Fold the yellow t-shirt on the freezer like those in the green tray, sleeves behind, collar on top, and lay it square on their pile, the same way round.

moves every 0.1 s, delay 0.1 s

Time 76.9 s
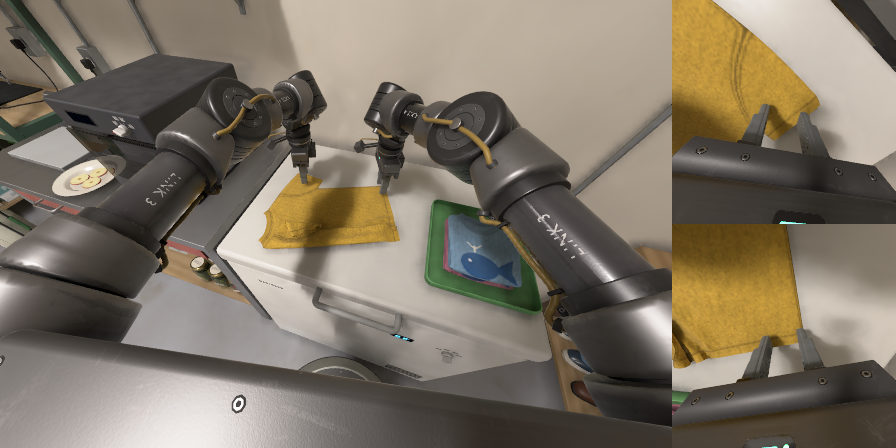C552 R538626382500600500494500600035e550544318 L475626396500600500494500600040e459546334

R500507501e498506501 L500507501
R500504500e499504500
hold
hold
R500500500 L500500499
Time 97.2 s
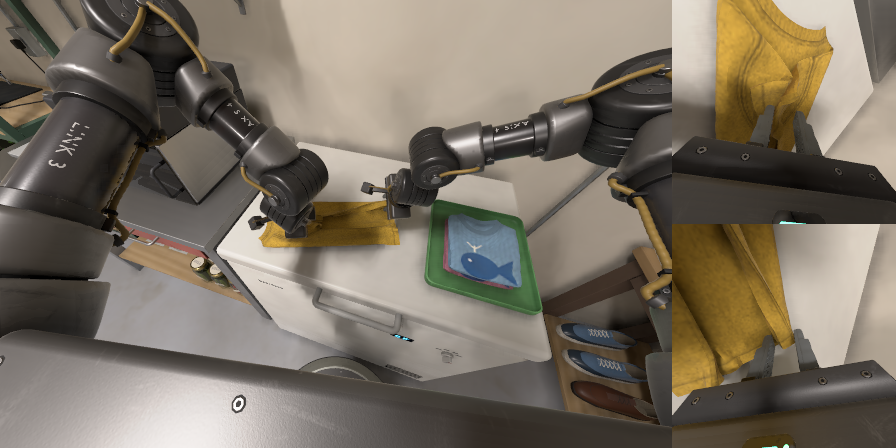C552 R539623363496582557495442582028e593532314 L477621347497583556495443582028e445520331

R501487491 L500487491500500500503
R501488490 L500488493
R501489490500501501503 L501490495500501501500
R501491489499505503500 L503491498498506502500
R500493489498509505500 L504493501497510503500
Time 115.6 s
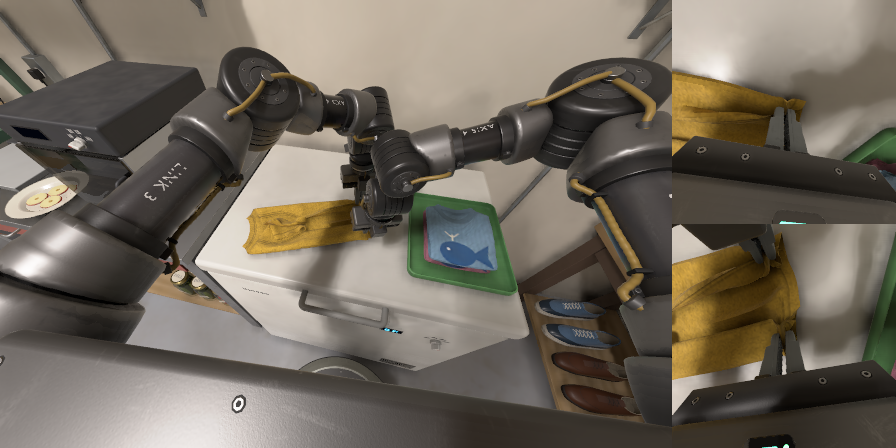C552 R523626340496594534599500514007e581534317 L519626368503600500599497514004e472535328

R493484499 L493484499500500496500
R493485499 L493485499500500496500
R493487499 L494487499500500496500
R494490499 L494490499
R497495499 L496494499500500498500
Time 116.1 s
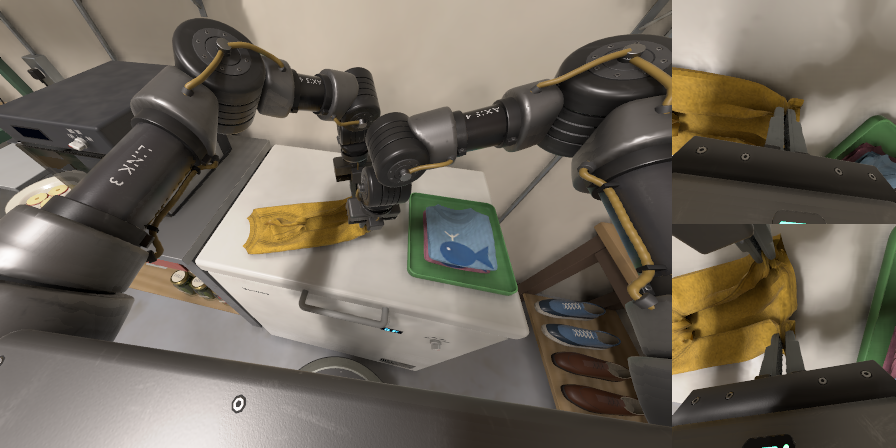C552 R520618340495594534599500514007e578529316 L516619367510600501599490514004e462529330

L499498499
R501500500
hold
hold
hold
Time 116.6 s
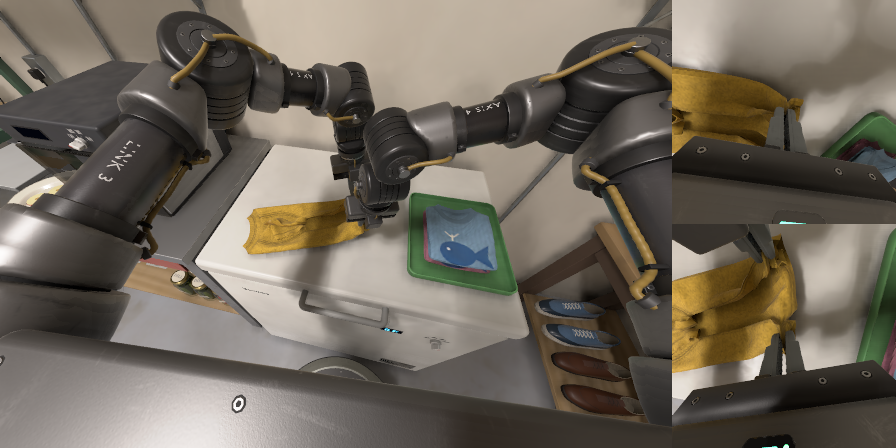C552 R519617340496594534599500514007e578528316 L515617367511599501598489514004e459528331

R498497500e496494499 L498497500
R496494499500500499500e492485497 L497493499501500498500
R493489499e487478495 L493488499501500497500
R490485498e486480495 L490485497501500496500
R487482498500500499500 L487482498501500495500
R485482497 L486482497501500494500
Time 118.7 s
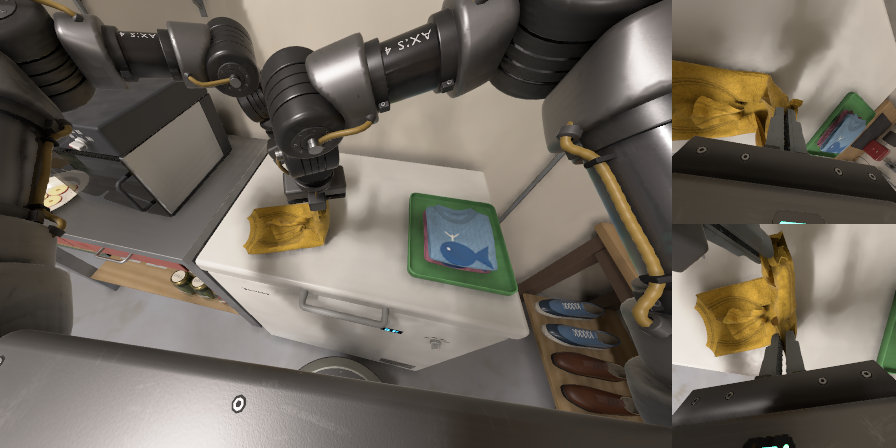C552 R491597336499594534599496514007e547508307 L487597363539592506591461513004e408520327

L498500500
hold
hold
hold
hold
R501500500 L502499500
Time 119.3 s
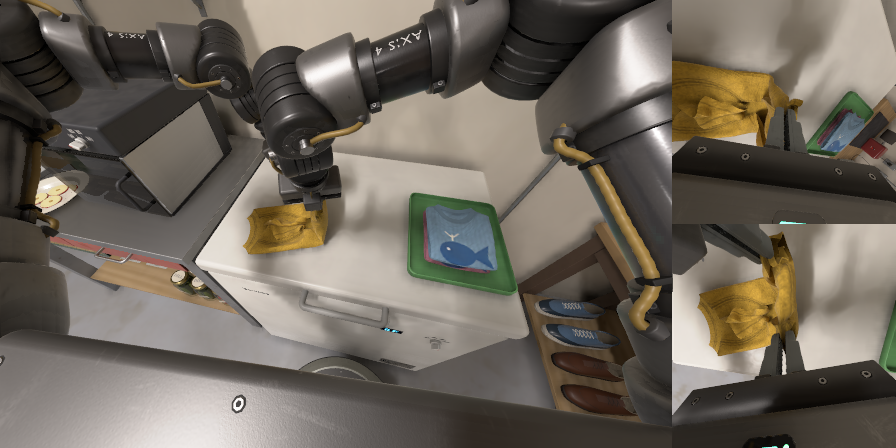C552 R489597335499594535599496514007e545508307 L485597363540591506591459512004e406520326

B500500502
R502500500 L503500500 B500500505
R502499500 L503500500 B500500507
R503499500500501500500 L504500500500501500500 B500500509
R505500500 L506499501 B500500511
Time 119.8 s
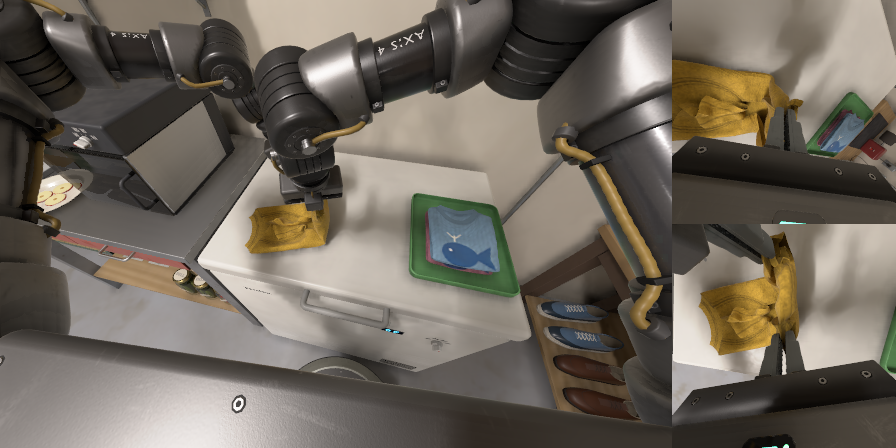C552 R490597336499594535599496513007e546508307 L486597363540591506591460512004e407520326

R507500500500502500500 L508500501500502500500 B500500513
R509500501500502500500 L511500501500502499500 B500500514
R511500501500503500500 L513500500500503499500 B500500516
R513500500500503500500 L515500500500503500500 B500500517
R514500500500503500500 L517500501500503500500 B500500519
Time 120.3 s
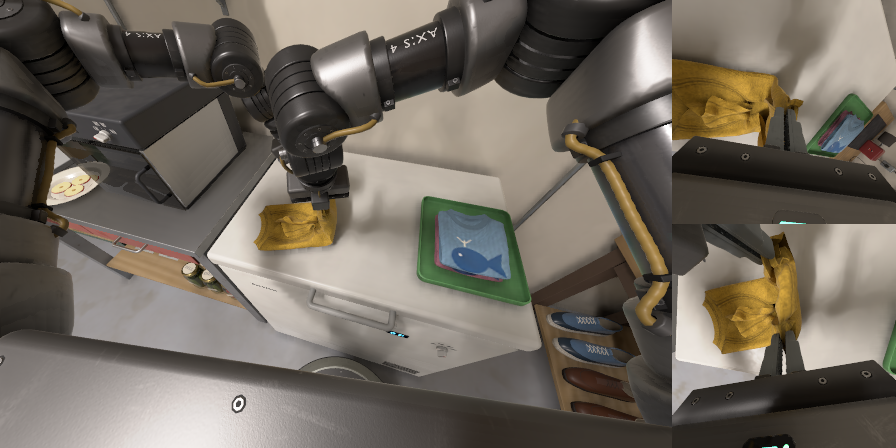C552 R494597336500594535599496510007e549508307 L491597363540591504591459509004e411520328

R515500500500503500500 L519500501500503500500 B500500520
R516500500500504500500 L520500500500504500500 B500500522
R517500500500504500500 L521500500500504500500 B500500523
R519499500500505500500 L523499500500504499500 B500500524
R520499500500505500500 L524499500500504499500 B500500524
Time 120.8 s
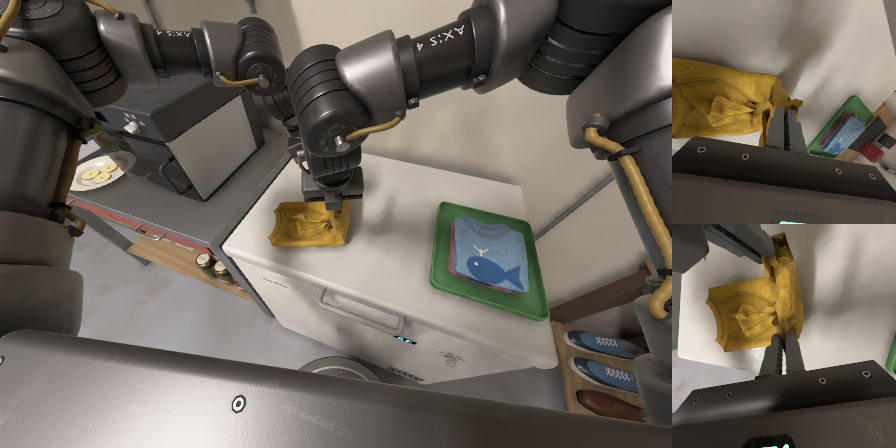C552 R501597336502594535600496504007e555507308 L500597363540592502592460504004e420520330

R521500499500505500500 L526499499500505500500 B500500524
R522500498500505500500 L527500498500505500500 B500500525
R522500498500505499500e515496499 L527500498501505500500 B500500525
R522500498500505499500e514495498 L527500498501505499500 B500500525
R522500497500505500500 L527500497500506499500 B500500525
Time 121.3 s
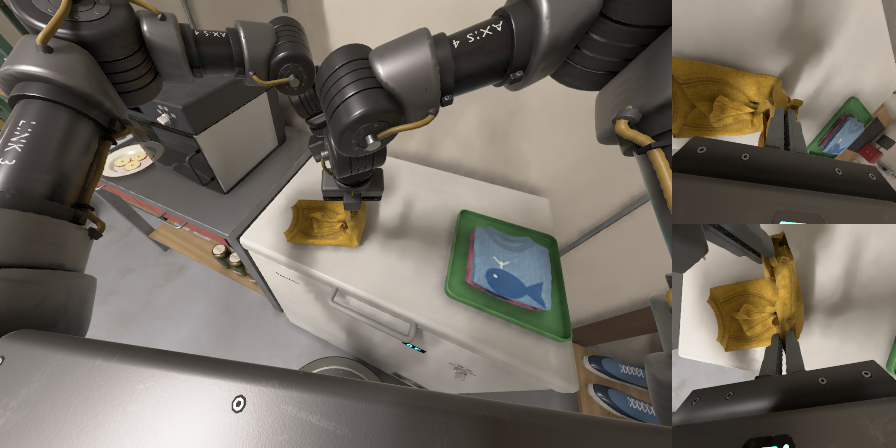C552 R511597335505594534600496496007e562507308 L513597363540592499591460496004e431520332

R522500497499505500500 L527500496500505500500 B500500525
R522500497499506500500 L527500496500505500500 B500500525
R522500496500506500500 L527500496500505500500 B500500524
R522499496500505500500 L526500495500505500500 B500500523
R521499495500505499500 L526500495500505500500 B500500522
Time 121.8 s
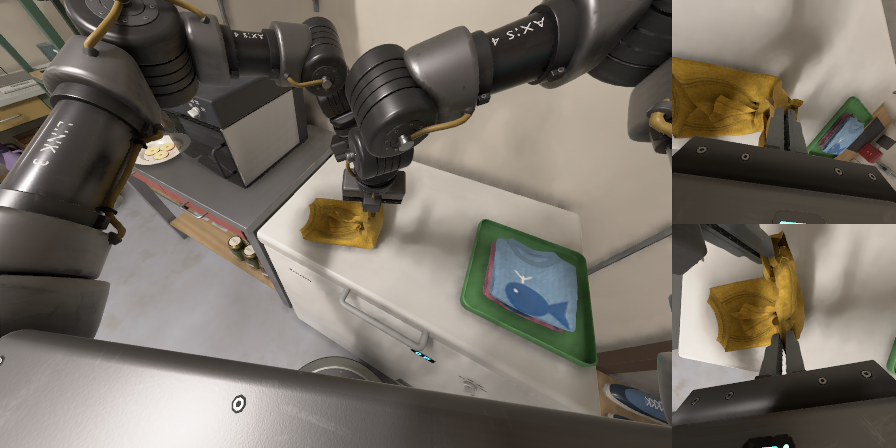C552 R522597334508594533599496487007e570505308 L525597361540591495591460488004e444521332

R520500495500505499500 L525499494500505499500 B500500521
R519500495500505500500 L524500495500505499500 B500500519
R519500496500504500500 L523499494500505499500 B500500518
R518500496500504500500 L522500494500504500500 B500500516
R517500495500504500500 L520500494500504500500 B500500515
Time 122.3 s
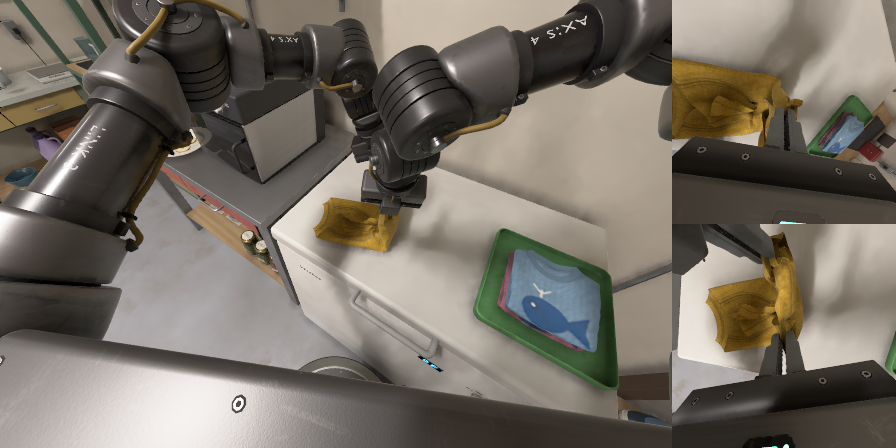C552 R531597332511594533598496479007e577505307 L537597358540591492589459480004e455522330

R514499495500504500500 L518500495500503500500 B500500513
R513500496500503500500 L516499496500503500500 B500500511
R511500496500503500500 L514499496500503500500 B500500509
R510500497 L512500496 B500500507
R508500497500502500500 L510500496500502499500 B500500505
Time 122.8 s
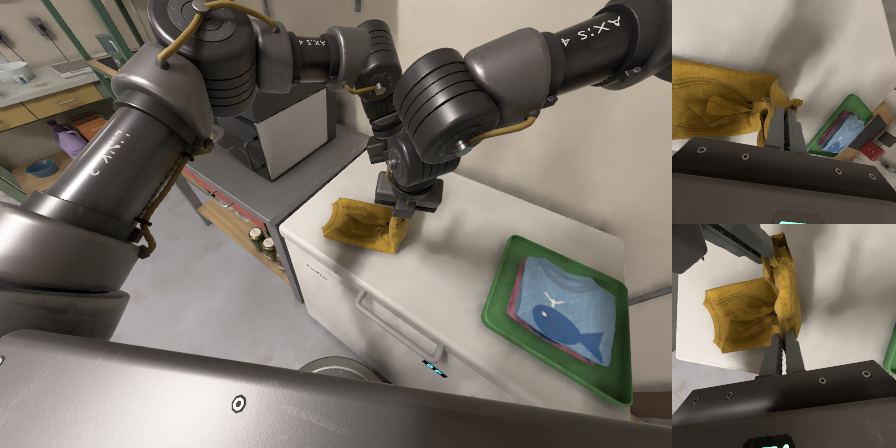C552 R537597330512594532596496473007e583505306 L545596356539592489588460476004e464522328

R507500498500502500500 L509500496 B500500503
R505500498 L507499498500502500500
R504499498 L505500498
R503500498500501500500e500496498 L504500499
R502500499 L503500499
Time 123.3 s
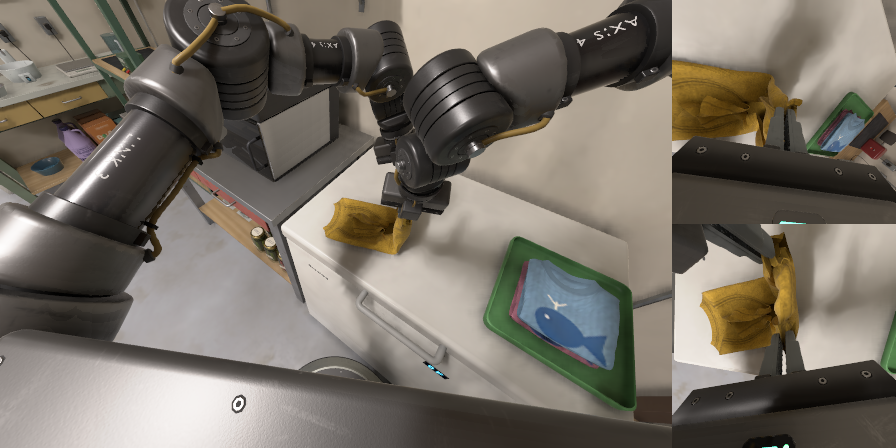C552 R540597329513594532596496472007e585505306 L548597355539592488588460473004e468523327

hold
hold
hold
hold
R498500500 L498500500
R494500501500500499500e490495499 L494500501
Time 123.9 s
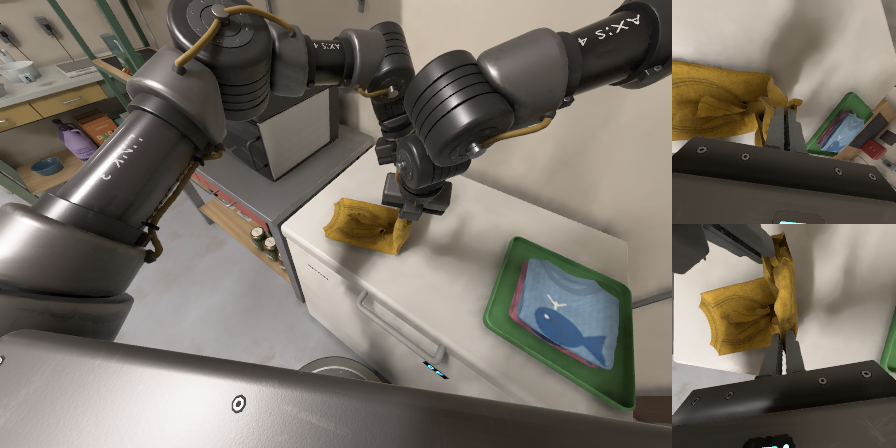C552 R541597329513594532596496471007e585504305 L549597355539592488588460473004e469523327

R490501502e484494500 L490501503500500499500
R487502503499500498500 L486502504
R483503504499500498500 L483503505499501498500
R481504506499500497500 L481504506499501498500
R479505506500500497500 L479506507499501498500
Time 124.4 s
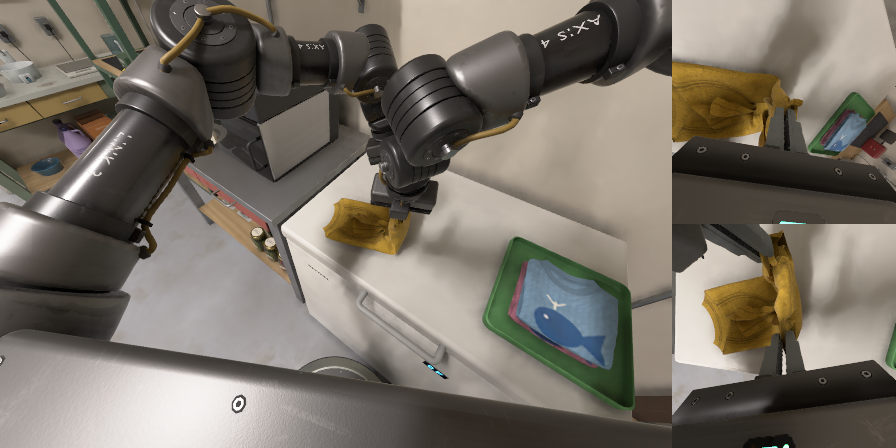C552 R535598330516594531595494471007e578503306 L543598357540591488587458473004e463523329

R478506506499500497500 L478507507499500498500
R477508506499500497500 L477509507
R478510506499500497500 L478509507
R479512506500500497500 L480511507500500499500
R481512506500500497500 L481512506499500498500
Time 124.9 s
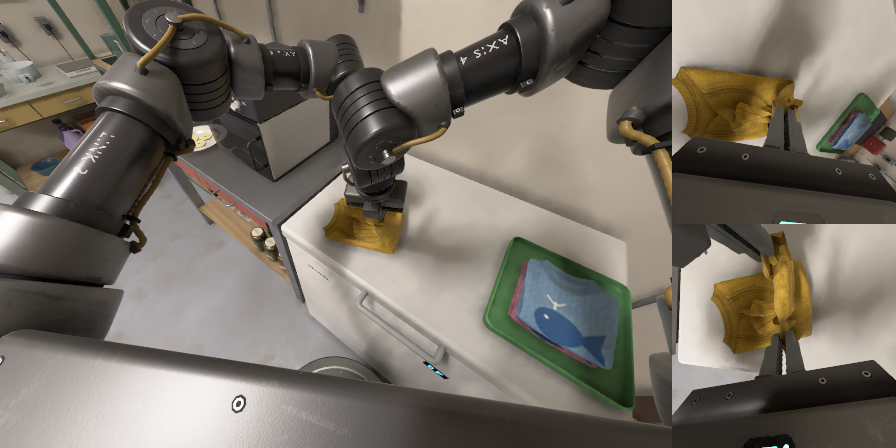C552 R525602333520593529595488471007e564506309 L533602360542590487586456473004e453525332

R481513505499500497500 L482514505499500498500
R481514505499500497500 L482514506
R482515504499500497500 L482515506500500498500
R484516504500500497500 L484516505
R486517504500500497500 L485517504500500498500
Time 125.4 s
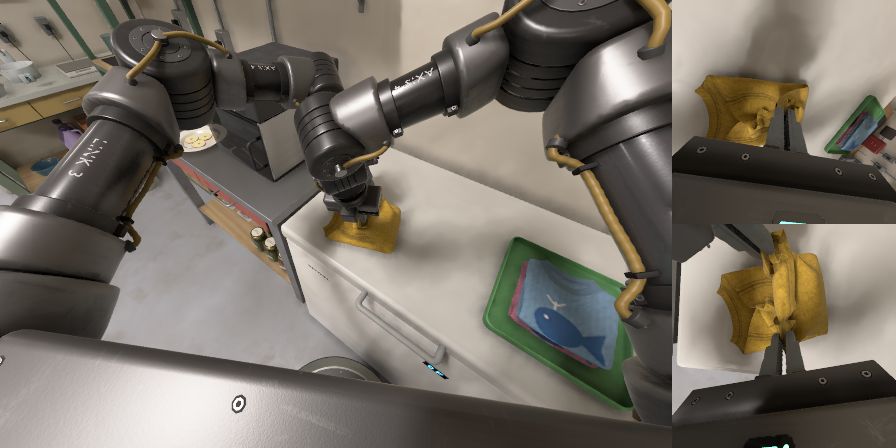C552 R516608336525593528594483471007e551512310 L524608363544589486585454474004e445530334

R486517504499500497500 L487517504
R488518503499500497500 L487518504499500499500
R489518503499500497500 L489518504499500498500
R491518503500500497500 L491518504
R492517502500500497500 L492518503
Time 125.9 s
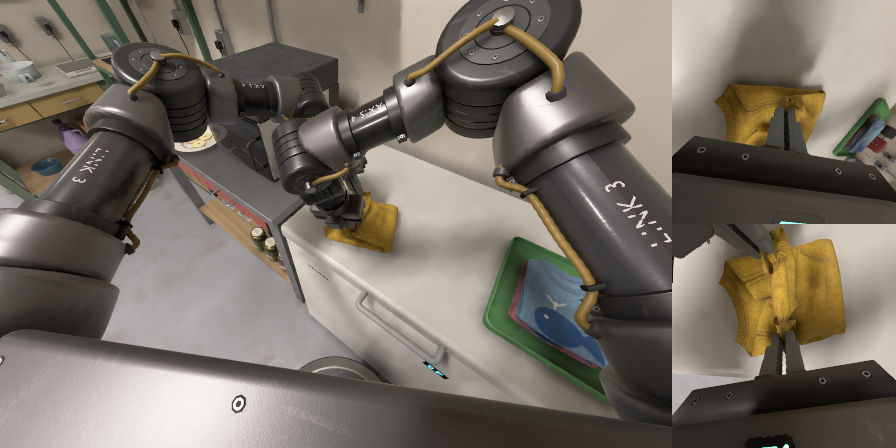C552 R510617337530592526593478471007e540520311 L518617365546587485583451474004e439536335

R493516501499500498500 L494516502500500499500
R495513501499500498500 L496513501
R497510501 L498510501
R498507500 L498507501500500499500
R500504500 L499504500
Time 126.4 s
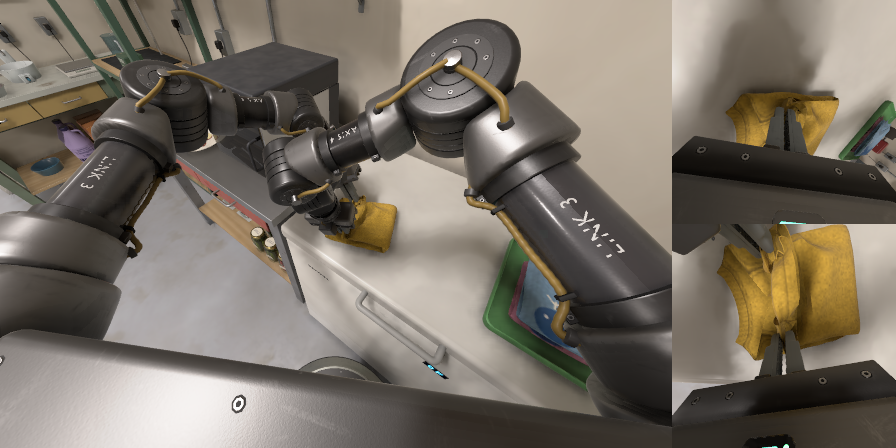C552 R507624338533591525592474471007e534527311 L516624366547587485583451474004e437541336

hold
hold
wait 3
R500500500500500499500
hold
R500500500500500500513 L500500500500500500513
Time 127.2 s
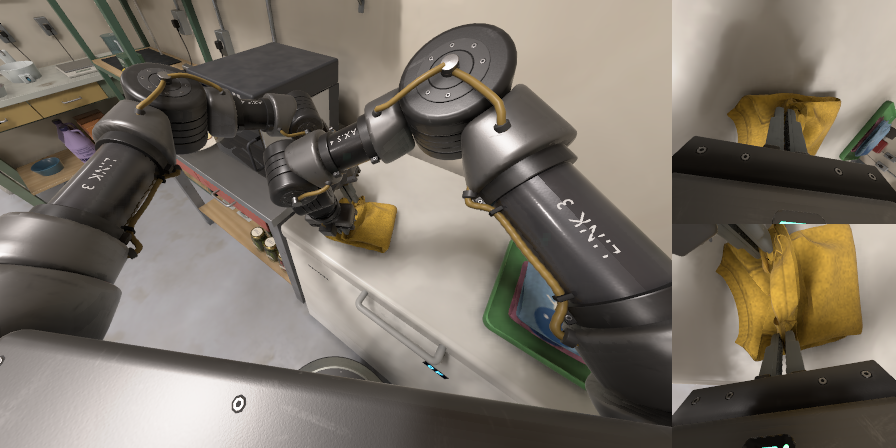C552 R507624338533591526592474471007e533527311 L516624366548587485583450474004e436542336

R501499499 L501499499
R502498499500500500522 L502498499500500500526
R503498499 L503497499
R503498499e500494498 L503497499
R503498498e499491497 L502497499
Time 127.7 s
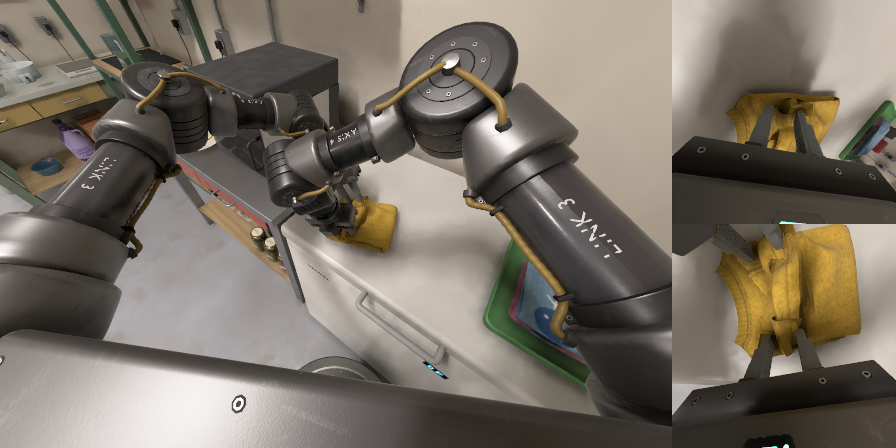C552 R508624338534591526592474471032e533527311 L516624366548587485583450474030e437541336

R502497498e499490496 L502496499
R500496497e499492497 L500495500
R499494498500499501500 L498494500
R498491498500499502500 L496491501
R498490497500498502500 L495489502500500500503
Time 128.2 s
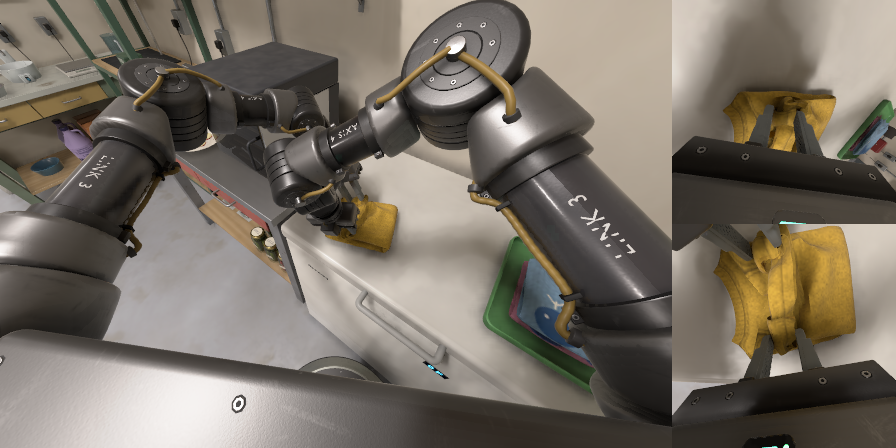C552 R508622337533591526592474471032e533523309 L517622365548587485583450474030e437540336

R497488496500498502500 L495487502
R497487495500498503503 L494487502
R497488496500498503500 L493488502
R497490497501498504500 L493490502500499502505
R497493499501497505500 L493493501501497507500
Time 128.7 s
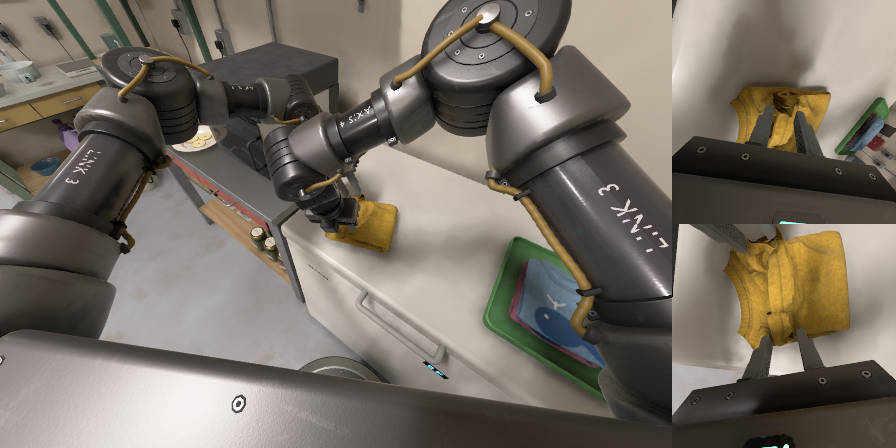C552 R507617335528592527594478474035e537518309 L514616367548587485583450474032e434537335

R497494500501496507503 L493495500502495512500
R497495500501494508500 L493495499502494515500
R498495499501494508500 L494495499502493517505
R498496499501494508500 L493496498502493517500
R497496500501494509504 L492497497503493517500
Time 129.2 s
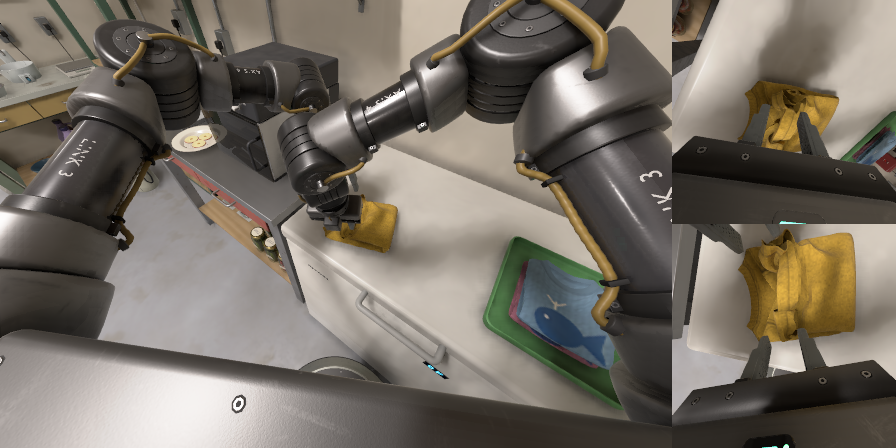C552 R506614335516594530598489481038e544515310 L510613367532594491592467480040e440529334

R497497501501494509500 L491497496503493517500e530482492
R496497501501494509500 L491498495503493517504
R496497500501494509500 L492497494503493517500
R497497500502494508503 L492498493502494517500
R497498500502495507500 L493498493502494515500
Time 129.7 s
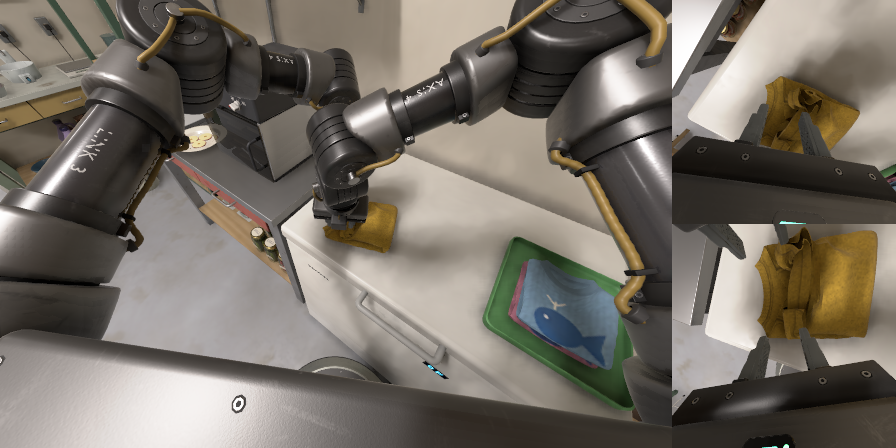C552 R504612335500594533600503491042e556515312 L506612365506600498599494490044e454522330

R498499500501496506500 L494500494502495513500
R498500501500497505500 L495500496502496509500
R498500501500498504500 L496500497501498506503
L498500498500499503500
hold
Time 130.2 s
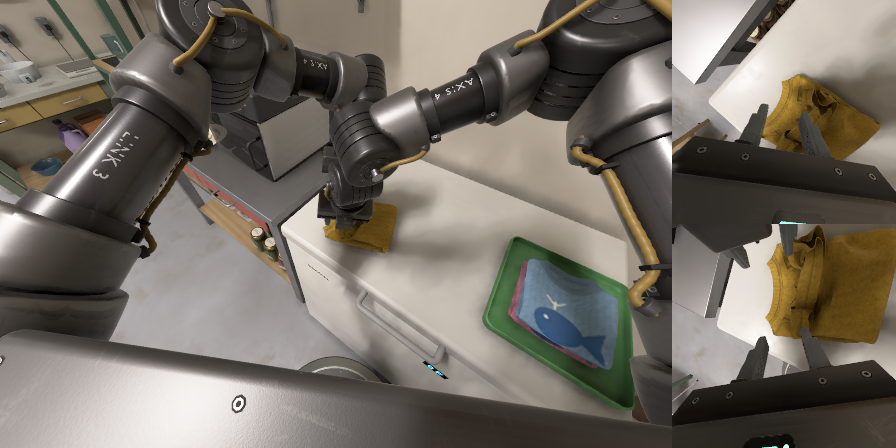C552 R503612336489593534599513497045e563516313 L504612362487599500599513498044e465521327

hold
L500500500
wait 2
B500500497
B500500486
B500500468
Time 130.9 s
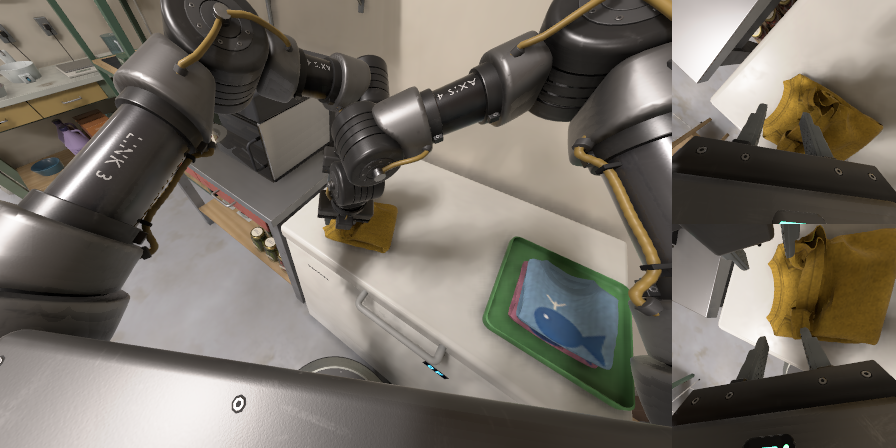C552 R503612336488593534599514497045e564516313 L504612362486599500599514498047e466521327

R502500499 L502499500 B500500449
L504499500 B500500438
B500500434
L502500499 B500500439
L499500499 B500500450
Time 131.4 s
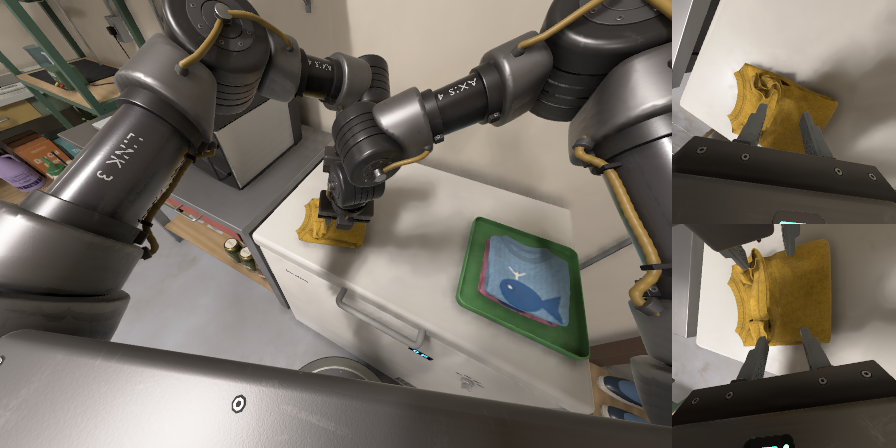C552 R503612335488593534599514497045e563516313 L504612362486599500599514498047e466521326

B500500467
L497500500 B500500485
R498500500 L496500500
hold
hold
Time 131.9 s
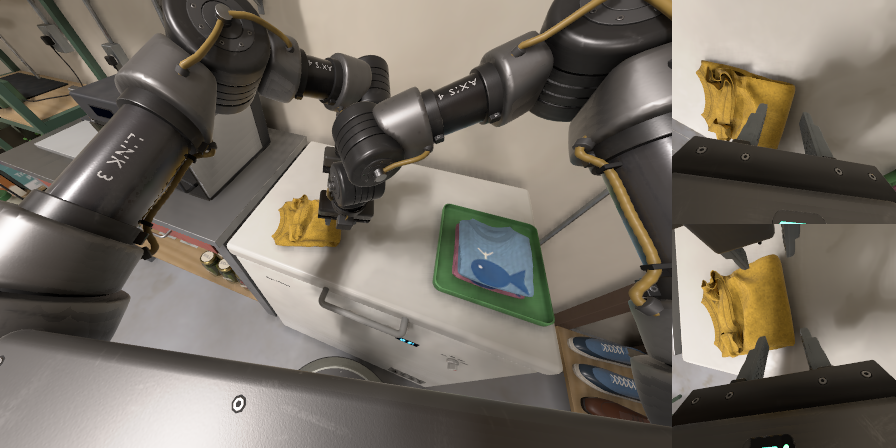C552 R503612335488593534599514497045e563516313 L504612362486599500599514498047e466521327

hold
hold
hold
hold
hold
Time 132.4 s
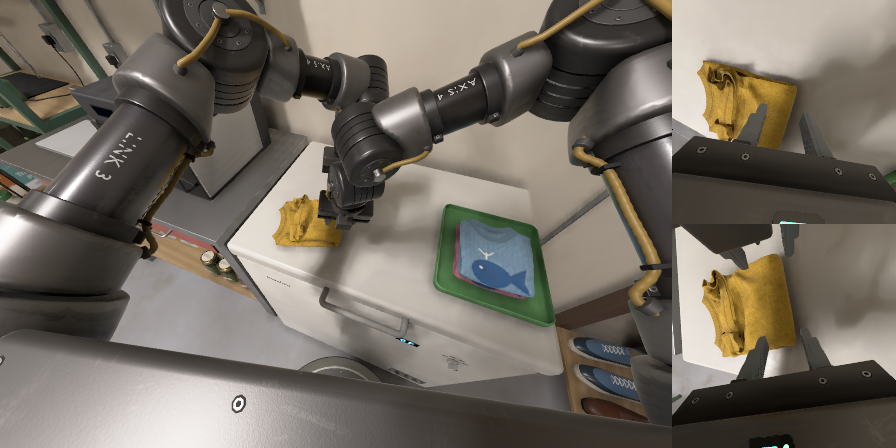C552 R503612335488593534599514497045e563516313 L503612362486599500599514498047e466521327

R500502500 L500502500
R500505500 L500505500
R499509500 L500510500
R499512500 L499513501
R499515501 L499516501
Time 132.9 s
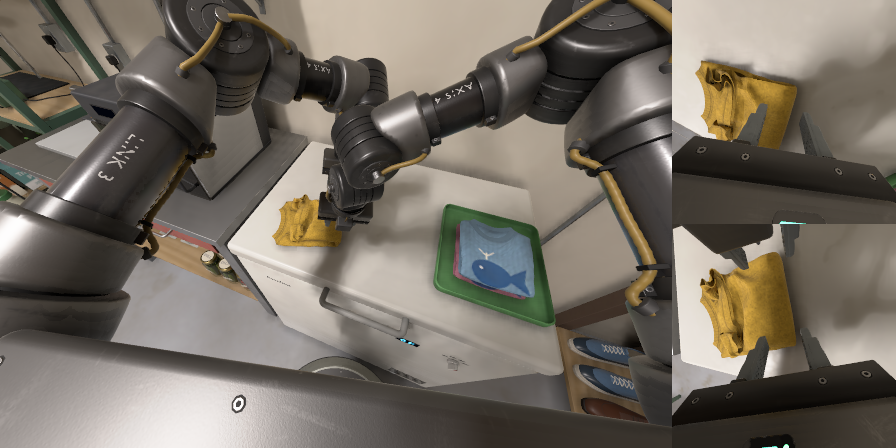C552 R503614336488593534599514497045e563517314 L503614362486599500599514498047e466522327

R499517501 L499517500
R498517500 L500517500
R498517500 L500517501
R499516500 L499517501
R499514501 L499515500
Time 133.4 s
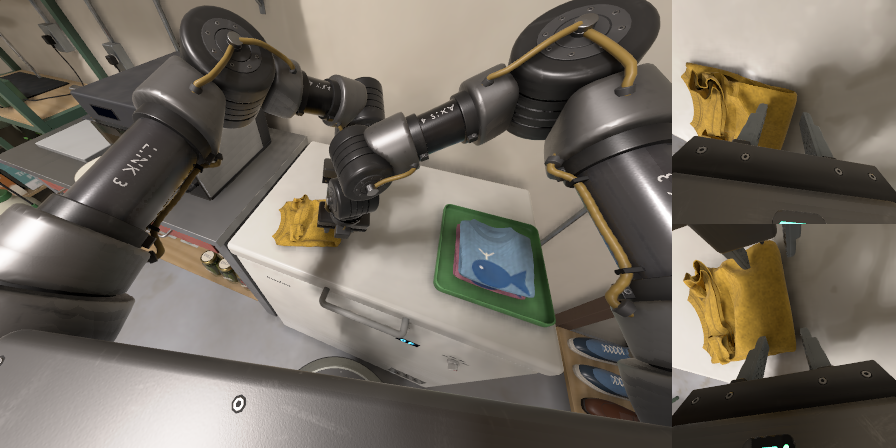C552 R502621336488593534599514497045e561524316 L503622363486599500599514498047e466528329

R499511500501499500500 L499512500
R499508500 L500508500
hold
hold
L500500500
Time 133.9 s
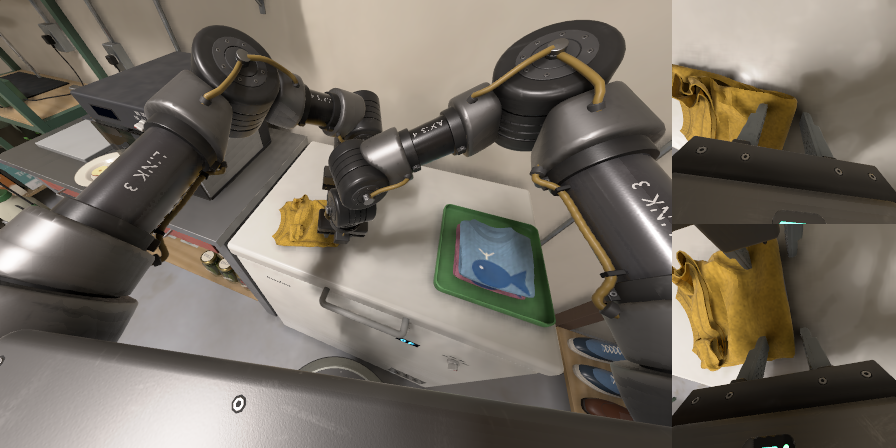C552 R502626336488593535599514498045e561528317 L503627363486599500599514498047e467531330

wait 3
R500501500 L500501500
R500502500 L500502500
R500503501 L500503500
R500503501 L500503500
R500503501 L499503500
R499502501 L499503500
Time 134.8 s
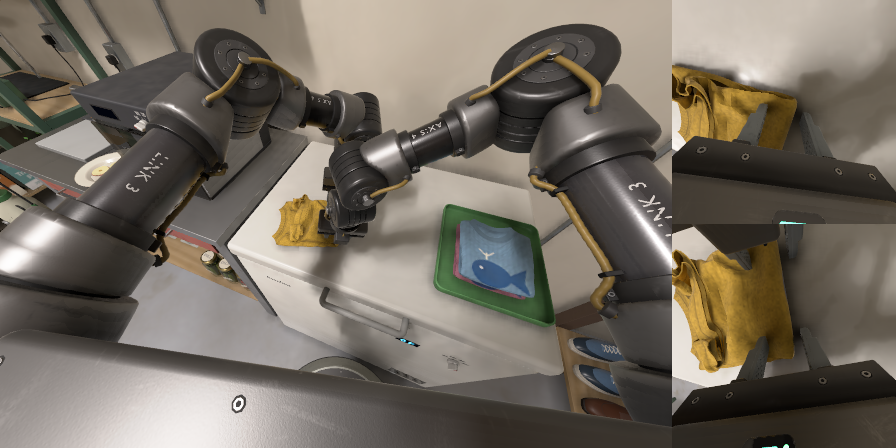C552 R502627336488593535599514498045e561528317 L503628363486599500599514498047e467532330

R499502501 L499503500
R499502501 L499503500
L500503500
hold
R500501500
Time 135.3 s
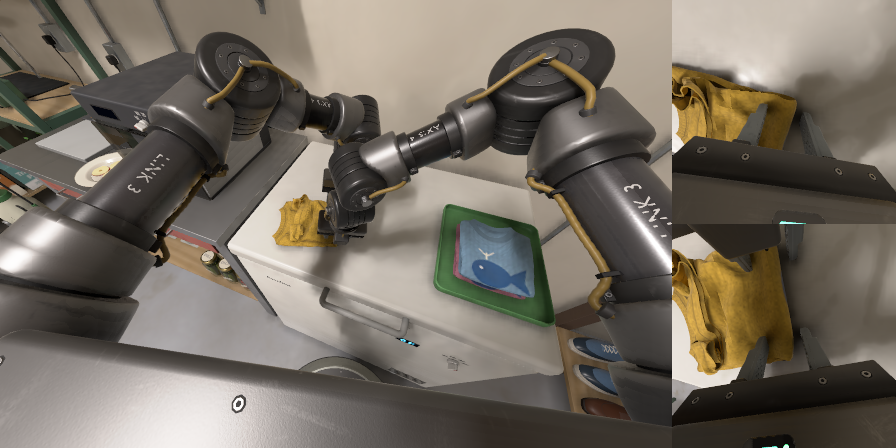C552 R501628337488593535599514498045e560529317 L503629363486599500599514498047e467533330

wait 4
R500501501 L499502500
R500502501500500500495 L499502500500500500494
R499502501
R498502501500500500490 L498502500500500500490
hold
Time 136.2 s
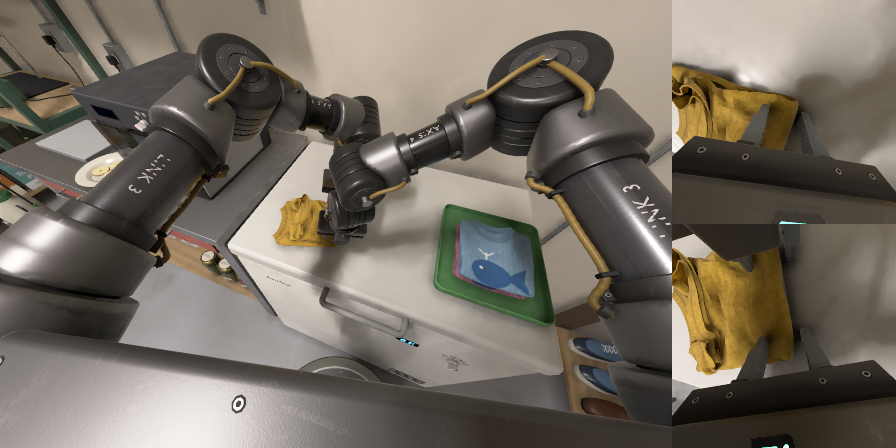C552 R501628337487593535599514498041e561530317 L502629363486599500599514498041e467533330

R499502500499500500492 L499503501500500499493
R498502500 L498503501
R498503501500500499496 L498503500500500499495
R498503501500500499500 L498503500
R499503501500500499494 L499503500500500500494
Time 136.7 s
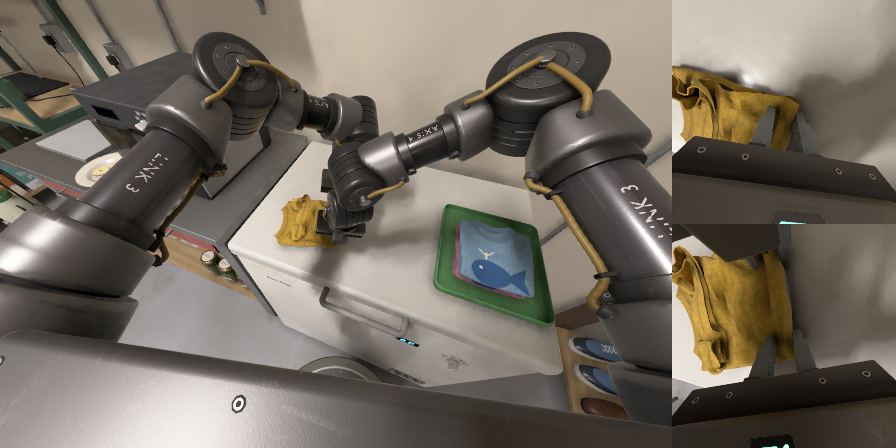C552 R500628337487593535599514498024e560530318 L501629363486599501599514498025e466533331

R499502500 L498503501
R499503500499500500494 L498503501499500500494
R498503500
R498504501500500500495 L497503500499500499494
R497503501
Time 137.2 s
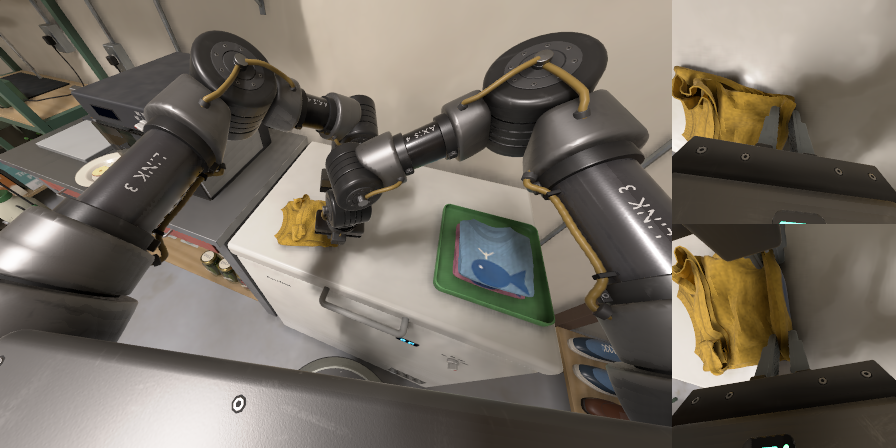C552 R500628337487593535599514498014e559530318 L501629363486599500599514498015e465533331

R498503500500500499496 L497503501500500500495
R498503500 L497504501
R498504500 L498504501
R498504501499500500500 L498503501
R497504500
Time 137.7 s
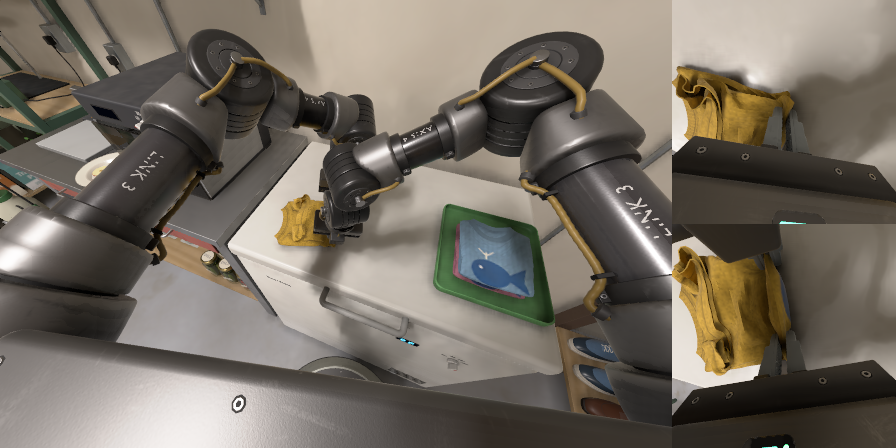C552 R499628337488593535599514498008e558530318 L500629363486599500599514498007e464532331

R498503500 L498503501
hold
R499504500
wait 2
R499502500 L498502501
R499500500 L498499501
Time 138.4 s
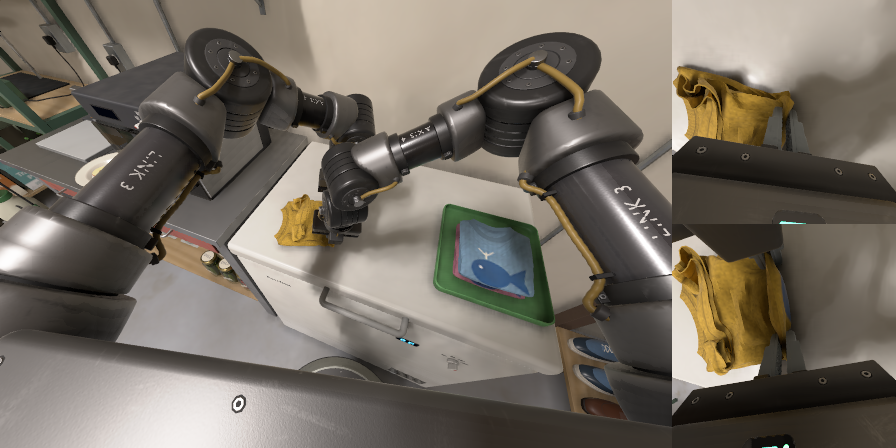C552 R498628337488593535599514498008e558530318 L500628363486599500599514499007e464532331

R499496500 L498496501
R499492500 L499492501500501500500
R499488500 L499488501
R499484500499500500500 L500483500500501499500
R500481499499500499500 L499481500
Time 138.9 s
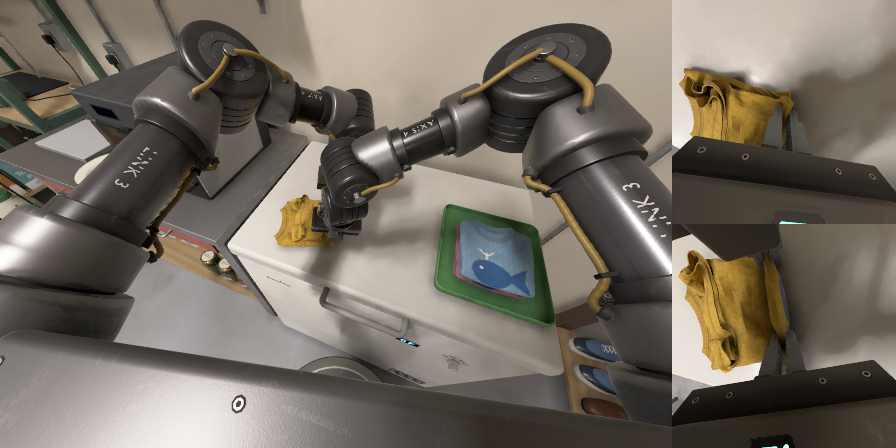C552 R498625337488593535599514498008e558528316 L499626363486599500599514498007e463530330

R499479499 L499479500500500498500
R498479499500500497500 L498479500500500498500
R498478500500500497500 L498477500500500497500
R498477500500499496500 L498478500500500497500
R499477500500500497500 L498477500500500497500
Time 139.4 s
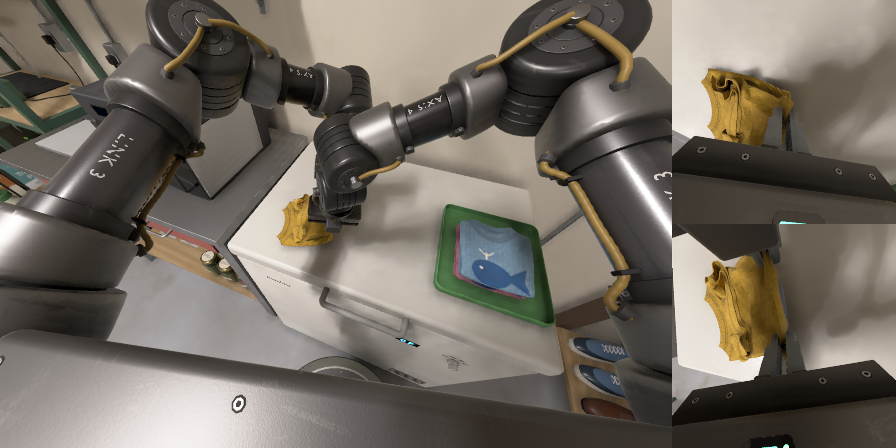C552 R497616337490594534599511498008e557520314 L499616363489599500599511497007e459523330

R499477499500500497500 L499477500500500497500
R498476499500500497500 L499476501500500496500
R498475499500500496500e492479490 L498475500499500496500
R497475500500500496500e491479489 L498474500499500497500
R497475500500500497500e492480489 L497475500500500497500
